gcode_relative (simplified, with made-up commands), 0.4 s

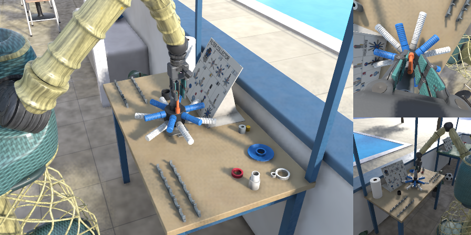R 692 -174 1026, 1 1 -100, -96 26 -1, 26. Base. Camera -61 -1192 1775, 48 67 -57, 80 -60 -2

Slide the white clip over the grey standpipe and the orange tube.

G91 G1 X5.9 Y-16.0 Z48.3 A0.0 B-0.1 C-3.5 S66.1
